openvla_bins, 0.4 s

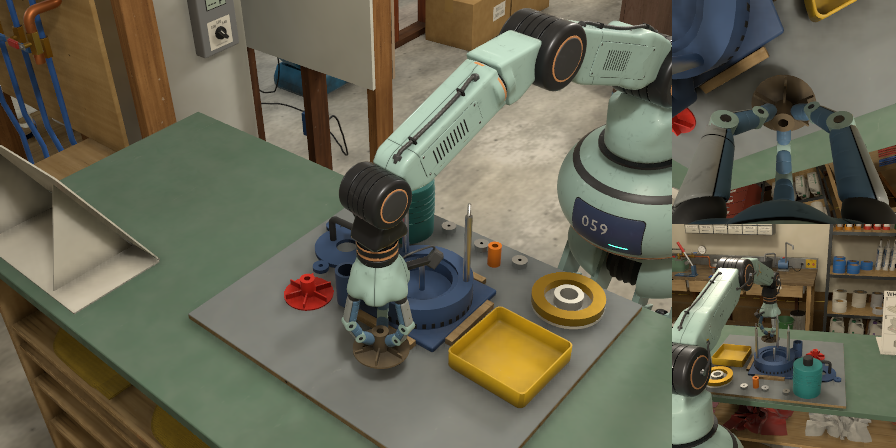R 68 165 1222, 6 81 58, -16 58 -79, 19, tips 0 -18 146, 15 9 145, -15 9 145. Camera 1802, -6 -81 -58

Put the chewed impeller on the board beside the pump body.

129 140 136 128 128 128 9 128 126 129 132 130 131 125 131 130
